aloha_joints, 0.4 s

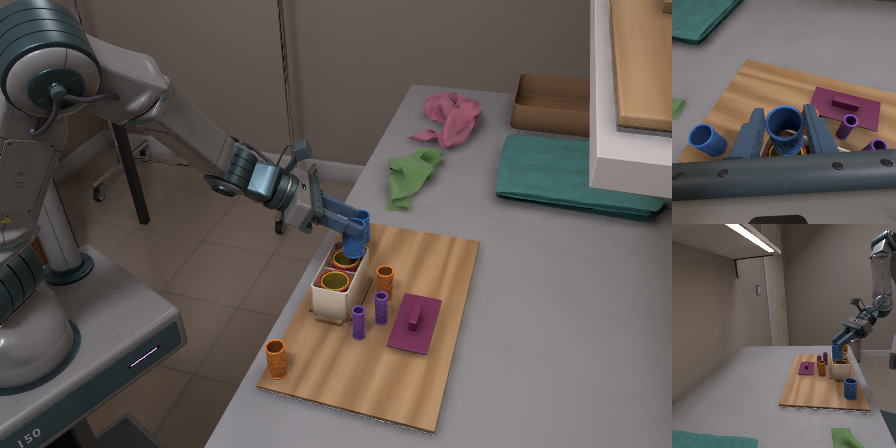R joints -23 28 52 130 -131 44 -46, 334 479 157, 58 61 -54, 72 -69 0, 39. Torso joints 481. Camera 877 -156 761, -55 60 -59, 76 65 -4
[-0.404, 0.489, 0.901, 2.269, -2.284, 0.771, -0.810, 0.35, 0.481]

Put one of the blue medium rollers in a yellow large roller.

[-0.418, 0.476, 0.910, 2.303, -2.267, 0.807, -0.783, 0.30, 0.481]
